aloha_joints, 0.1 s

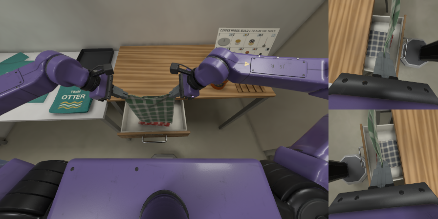R joints 121 53 73 131 90 61 -35, 393 -38 1134, 17 51 -85, 98 3 21, 3. L joints 152 79 42 137 95 71 -61, 388 174 1135, 20 -50 -85, -98 -2 -21, 3. Torso joints 823. Base. Head 0 62. Camera 114 0 1521, 47 0 -88, 0 -100 0
[2.646, 1.384, 0.725, 2.387, 1.663, 1.246, -1.063, 0.03, 2.104, 0.917, 1.282, 2.291, 1.578, 1.066, -0.615, 0.03, 0.823, 0.000, 0.000, 0.000, 0.001, 1.083]

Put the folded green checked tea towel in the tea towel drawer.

[2.645, 1.416, 0.706, 2.419, 1.629, 1.250, -1.049, 0.00, 2.096, 0.928, 1.268, 2.323, 1.558, 1.050, -0.588, 0.00, 0.823, 0.000, 0.000, 0.000, 0.001, 1.082]
